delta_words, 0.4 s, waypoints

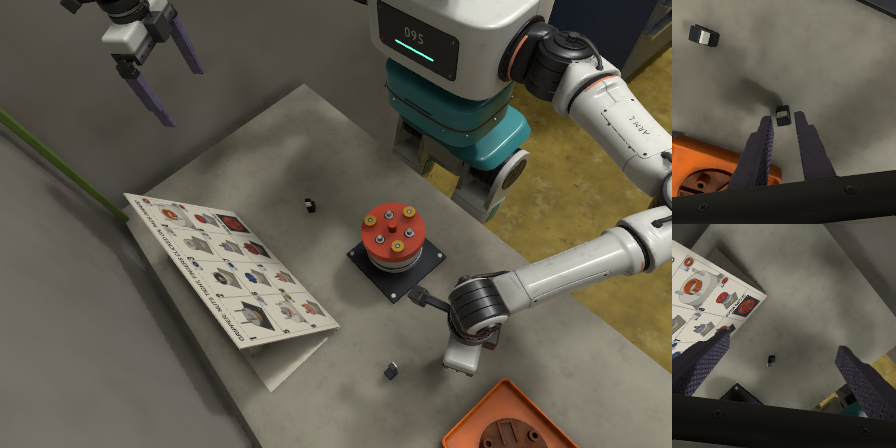R -381 504 606, 0 100 0, 23 0 97, 128. L 98 814 178, 0 100 0, 37 0 93, 27. Base. Camera 866, -14 86 49, 99 16 0

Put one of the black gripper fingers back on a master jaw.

L down 33 tipaway 0
